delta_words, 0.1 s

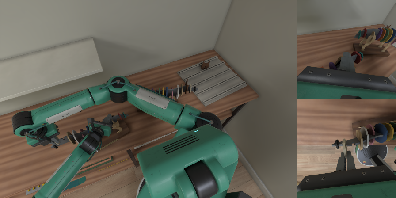R -477 715 238, -1 100 0, 85 1 52, 5. L -254 781 399, 22 41 88, 97 -2 -24, 0. Base. Camera 994, -3 83 55, 100 4 0

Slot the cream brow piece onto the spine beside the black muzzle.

R down 23 away 1 tipaway 0 close 5 L left 1 down 3 tipnear 1 open 1 B500500500
